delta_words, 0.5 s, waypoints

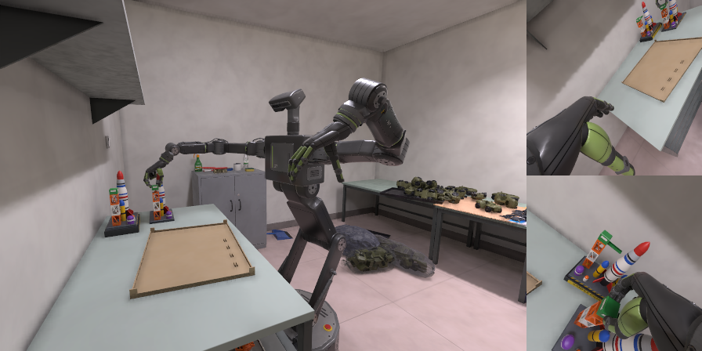R -601 249 1302, 0 100 -1, -91 0 -41, 29, tips 15 24 124, 24 68 125, 7 68 125, -11 42 56, -22 42 51. L 133 95 588, -1 100 0, 100 1 -4, 96, tips 15 12 123, 21 -106 124, 4 -106 125, -13 -107 122, -28 -104 102. Base. Camera 459, 0 15 99, 100 0 0

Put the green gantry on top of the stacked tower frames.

R down 12 tipaway 1 close 15t502521494i499490497m499490496r500500500l500500500 L right 0 B500500500
